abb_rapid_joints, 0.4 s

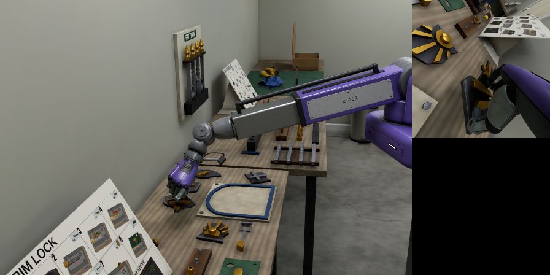R joints 8 76 185 38 -53 -97, 784 -11 68, 30 -15 -94, 42 91 -1, 20, tips 17 20 107, 17 77 105, 7 33 70, -8 29 65, -17 31 56. Torso joints 686. Base. Camera 810 1298 716, -9 -94 -32, -99 10 -4
MoveAbsJ [7.9,75.8,184.7,37.9,-52.8,-97.0], vmax, fine, tool0;
g_MoveTo 20.0;
Set_thumb [17.0,19.8,107.4];
Set_index [16.7,77.0,104.8];
Set_middle [6.8,32.8,70.1];
Set_ring [-7.9,28.5,64.7];
Set_little [-16.7,31.0,56.0];
Set_torso [686.0];
Set_base [0.0,0.0,0.0];

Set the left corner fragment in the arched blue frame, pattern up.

MoveAbsJ [3.4,74.3,103.1,16.2,-36.0,-56.6], vmax, fine, tool0;
g_MoveTo 5.2;
Set_thumb [18.2,38.7,99.8];
Set_index [19.1,60.7,98.1];
Set_ring [-8.0,28.6,63.4];
Set_little [-16.3,31.1,56.7];
